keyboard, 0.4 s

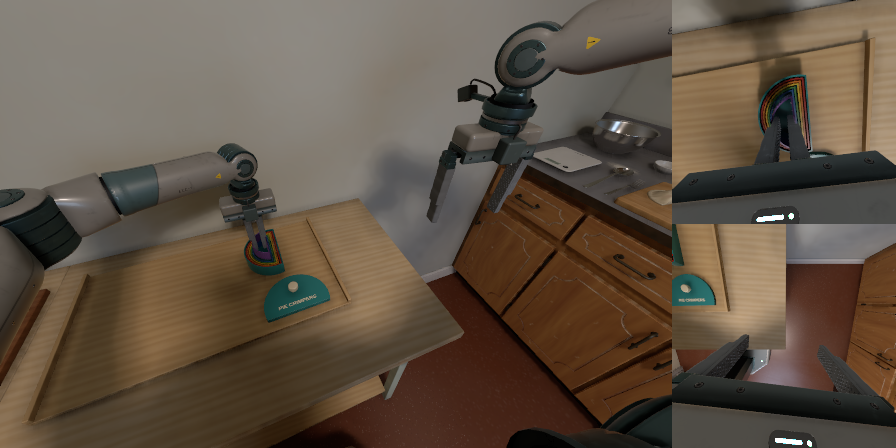R 258 310 397, 0 100 0, 97 0 23, 128. L -222 525 511, 0 100 0, 93 0 36, 14. Base. Camera 592, 0 66 75, 100 0 0

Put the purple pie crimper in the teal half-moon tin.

L> f10 z4
